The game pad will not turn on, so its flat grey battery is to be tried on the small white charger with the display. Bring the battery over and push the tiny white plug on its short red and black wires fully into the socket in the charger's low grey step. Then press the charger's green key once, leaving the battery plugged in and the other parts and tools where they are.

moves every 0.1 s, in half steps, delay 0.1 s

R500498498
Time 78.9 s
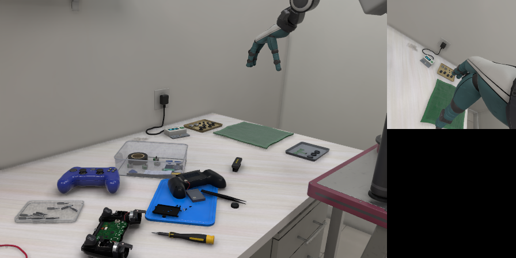C518 R562538532500600500431500573096t515488623i521606624m504606625r487607622e642435460

Rm500498500
Ri498500500m500481499r500489501
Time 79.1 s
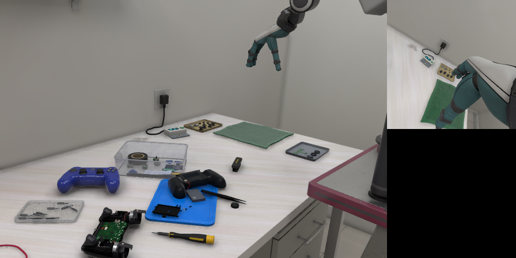C518 R561538532500600500432500573096t515488623i521606624m504606625r487607622e642435460

R501496496i496500500m500456485r500458494
Ri495500500m502445462r502437467
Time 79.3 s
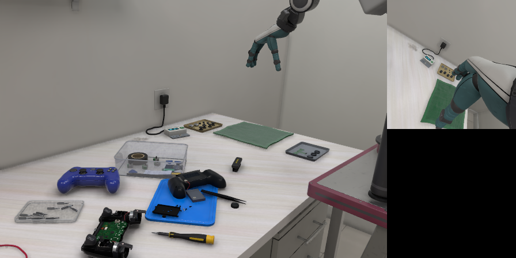C518 R561538532500600500432500573092t515488623i519606624m504584623r487591622e642435460

Rm502458456r503449447
R500498498i498500500m502482469r502477457
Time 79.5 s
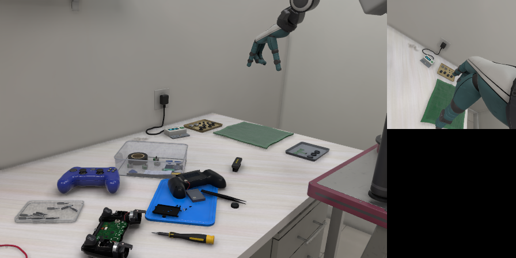C518 R562538532500600500432500573073t515488623i516605624m505548591r489543591e643435460

Rr501496479
Rm500499494r500499493
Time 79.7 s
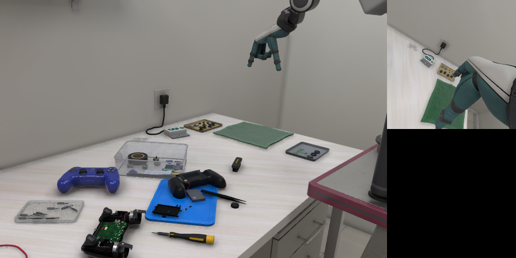C518 R561538532500600500432500573071t515488623i516605624m506544579r490540571e642435460

Rt500501500i500499500m500500495r500500495
R495502491500498500500t500512501i500489501
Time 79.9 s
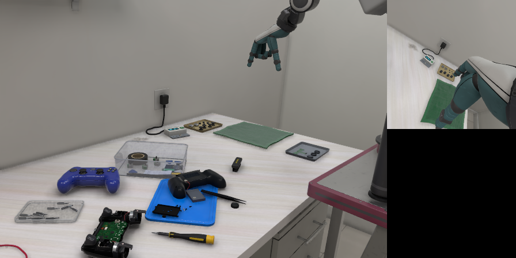C518 R561538532500600500432500573071t515488623i516605624m506543576r490539568e642435460

R487508482500492500500t500514501i500488501
R473522466500484500500t500514499i499485495
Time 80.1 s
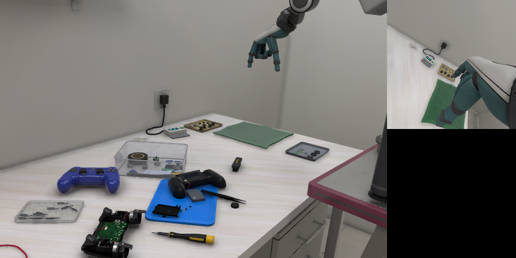C518 R561539531500600500431500572061t515495624i516598625m506544575r490540567e642435460

R458536450500476500500t500511493i500486488
R446546437500470500500t501513485i501486483
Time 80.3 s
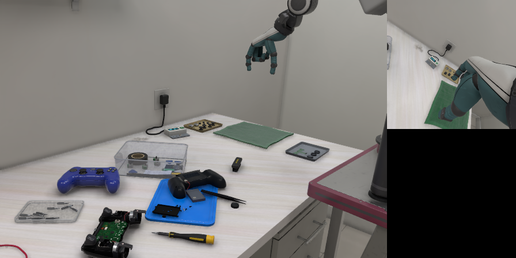C518 R558542527500600500426500567047t515503623i515588622m506544574r490540567e641435461

R441550430500466500500t501510484i500496492
R441552426500464502500t500504491i500497494
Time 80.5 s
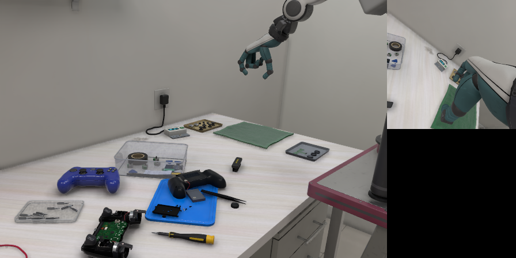C518 R550548519500600500417500556032t516514611i516578610m506544574r490540567e635436464

R440554424500464502500t499501498i499500500
R442554424500464500500t499504500i500495498m500500498r500500498
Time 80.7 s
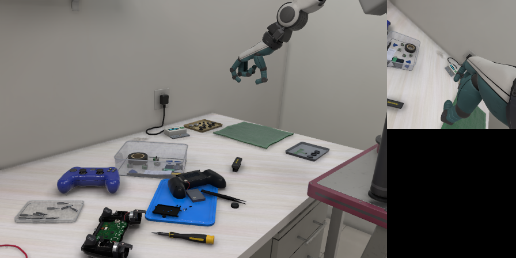C518 R544554512500600500411500545031t516514609i516578609m506544574r490540567e631437469

R442554420500464500500t500503499i500499500m500500499r500500499
R444554419500464502500t501506498i501495498m500500498r500500498
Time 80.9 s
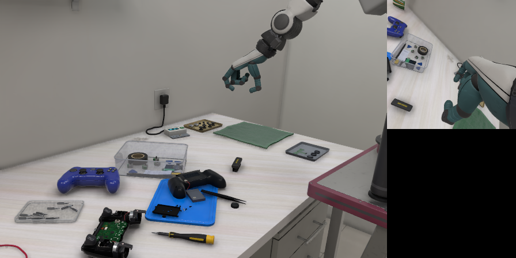C518 R538560504501600500406500533027t516517608i516576609m506544573r490540565e626439474

R448554421498462502500t501508498i501493498m500500497r500500497
R452556420498462500500t500501499i500499499m500500501r500500501
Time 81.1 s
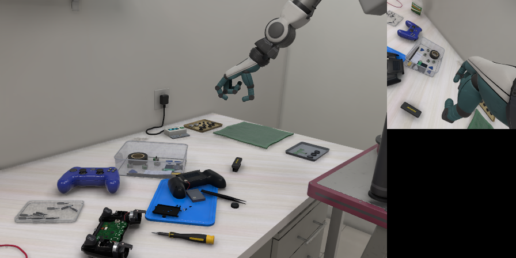C518 R533566496500600500402500520022t516521607i517573608m506544572r490540564e621442480

R454556418498462500500t500496500i500504500
R456556418500462500500i499506500
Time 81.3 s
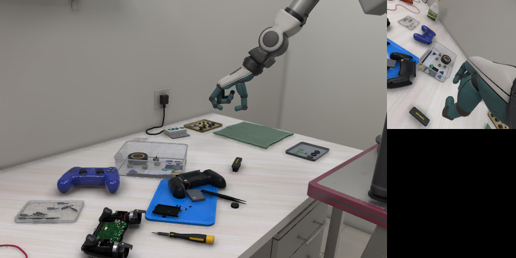C518 R528572488500600500400500507023t516520607i516574607m506544573r490540565e615445485

R458558419500462502500t500496500
R460558419500464502500
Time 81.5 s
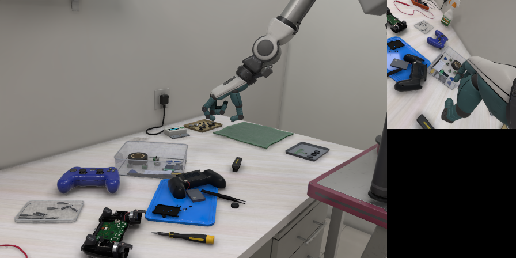C518 R523578479500600500400500493028t516517607i516577607m506544574r490540566e607450490

R464556420498464500500
R466556422498462500500
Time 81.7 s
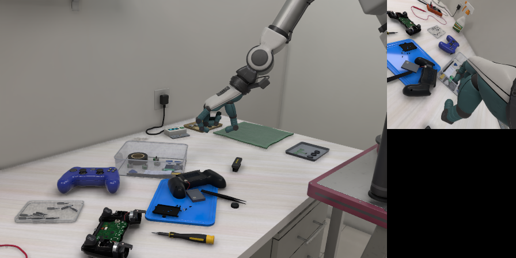C518 R519584471500600500402500480029t516517607i516577607m506544574r490540566e599455493

R469556424500462500500
R471556423500462500500
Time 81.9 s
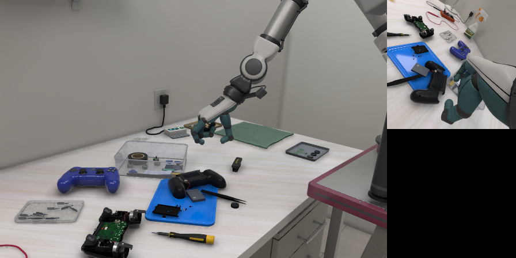C518 R516591464500600500406500467029t516516607i516577607m506544574r490540566e592461495

R473552429500466500500
R480542444498472502500
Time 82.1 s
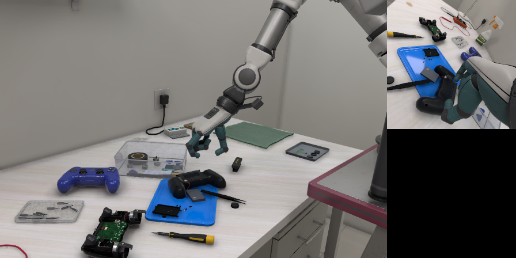C518 R514595458501600500409501458029t516516607i516577607m506544574r490540566e588464496

R486530460500480502500
R493514479500490500500
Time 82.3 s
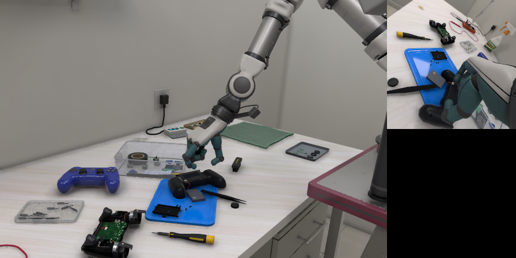C518 R511600452500600500414500448029t516516607i516577607m506544574r490540566e581471497

hold
hold
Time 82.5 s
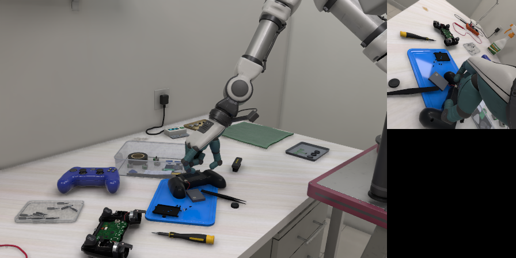C518 R511601451500600500415501447029t516516607i516577607m506544574r490540566e580472497

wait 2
R502496498
R502494498
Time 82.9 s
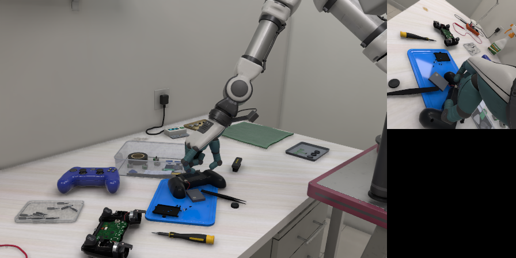C518 R511601451500600500415500447029t516516607i516577607m506544574r490540566e580472497

hold
hold
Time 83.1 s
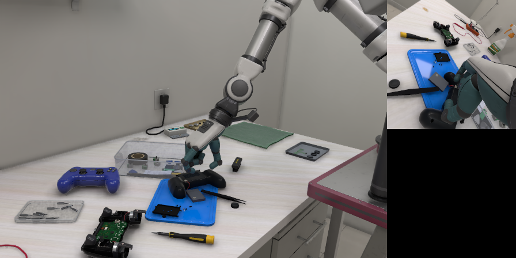C518 R511600451500600500415500447029t516516607i516577607m506544574r490540566e580472497

R502498498
R501502490
R499506480
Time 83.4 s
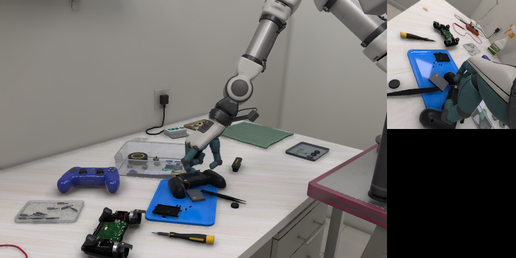C518 R511601450500600500415500447029t516516607i516577607m506544574r490540566e580472497

R495510464
R493516453500498502500
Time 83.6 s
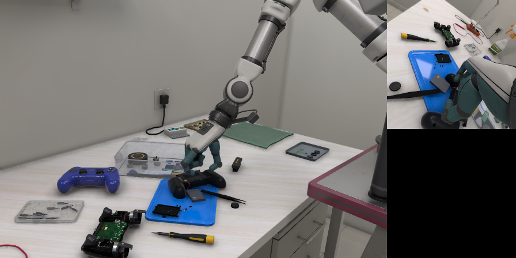C518 R510602447500600500415500447029t516516607i516577607m506544574r490540566e578472494

R492520445
R490524449
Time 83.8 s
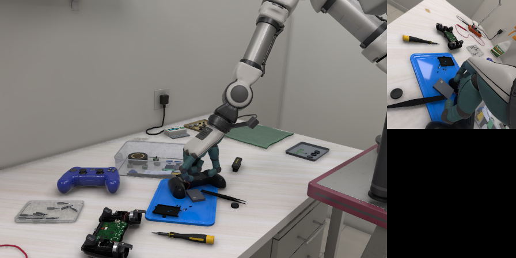C518 R510603443500600500416500446029t516516607i516577607m506544574r490540566e576473492

R494526460
R497526476
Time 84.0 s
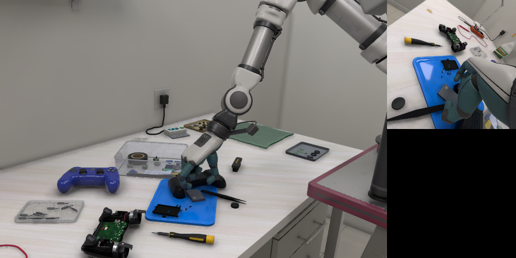C518 R509606438500600500416500446029t516516607i516577607m506544574r490540566e573474488

R500526488
R501524494
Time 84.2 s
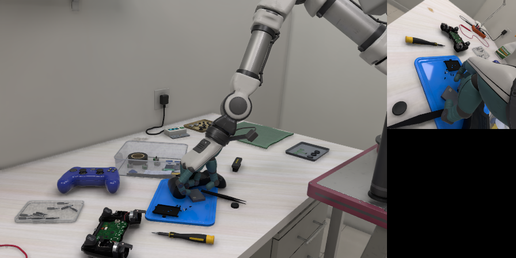C518 R508610436500600500416500446029t516516607i516577607m506544574r490540566e569477485

R502518498
R500512500
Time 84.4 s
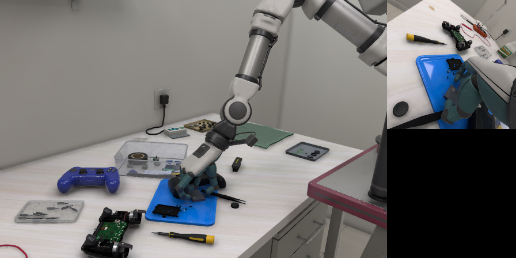C518 R508612436500600500416500446029t516516607i516577607m506544574r490540566e568479485

hold
hold
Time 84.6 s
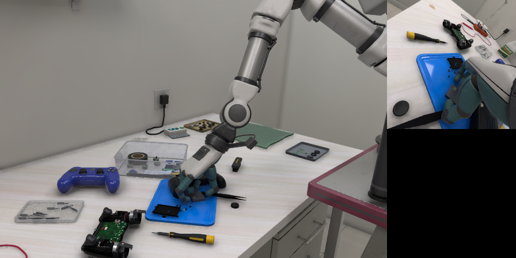C518 R508613436500600500416500446029t516516607i516577607m506544574r490540566e567480485

R502498500
hold
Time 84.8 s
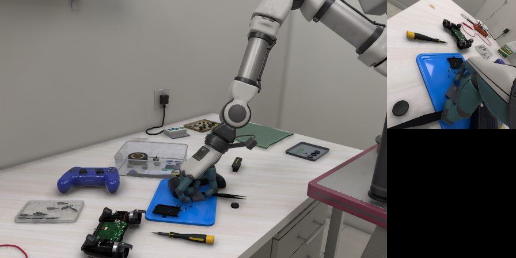C518 R508613436500600500416500446029t516516607i516577607m506544574r490540566e567480485

hold
hold
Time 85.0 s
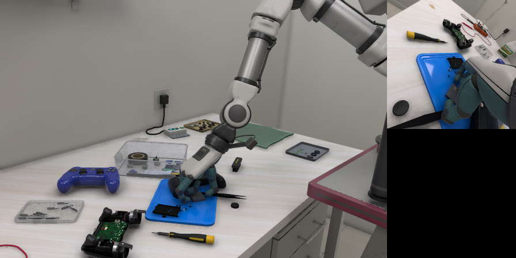C518 R508613436500600500416500446029t516516607i516577607m506544574r490540566e567480485

hold
hold
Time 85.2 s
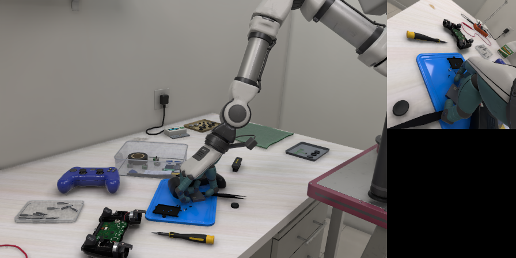C518 R508613436500600500416500446029t516516607i516577607m506544574r490540566e567480485

hold
hold
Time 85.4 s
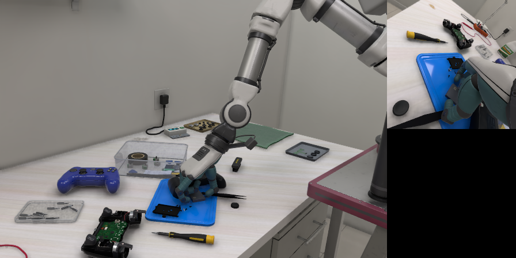C518 R508613436500600500416500446029t516516607i516577607m506544574r490540566e567480485

hold
hold
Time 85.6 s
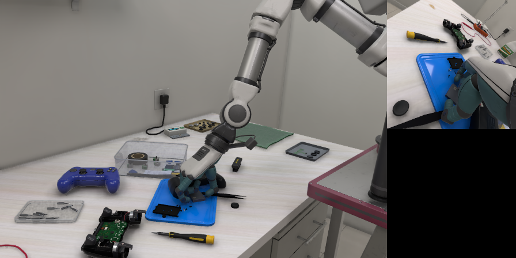C518 R508613436500600500416500446029t516516607i516577607m506544574r490540566e567480485

hold
hold
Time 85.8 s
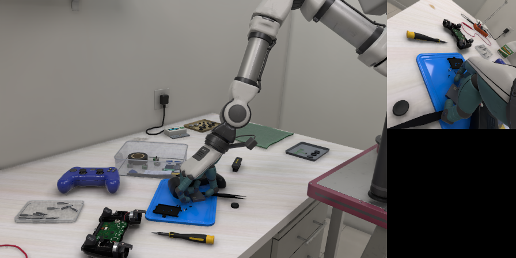C518 R508613436500600500416500446029t516516607i516577607m506544574r490540566e567480485

hold
hold
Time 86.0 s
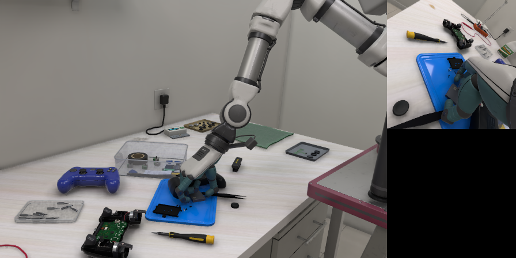C518 R508613436500600500416500446029t516516607i516577607m506544574r490540566e567480485

hold
hold
